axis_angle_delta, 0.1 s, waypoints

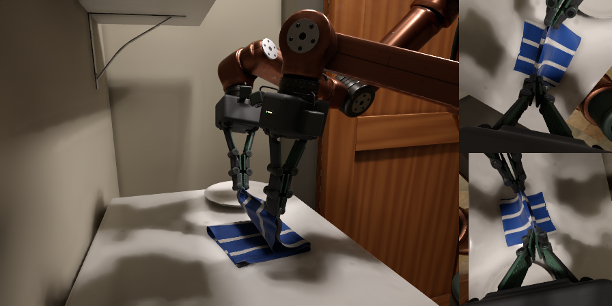R 644 -157 103, 11 46 -88, 97 14 20, 2. L 614 -35 99, 16 -6 -98, -96 -25 -14, 2. Camera 800 416 290, -22 -95 -21, -97 23 -2

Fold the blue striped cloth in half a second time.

right position: 3.4 0.8 -4.7; rotation: -0.22 -0.68 -0.70 1.3; gripper: 0.0
left position: 3.4 0.7 -4.7; rotation: 0.27 -0.96 -0.06 0.9; gripper: 0.0
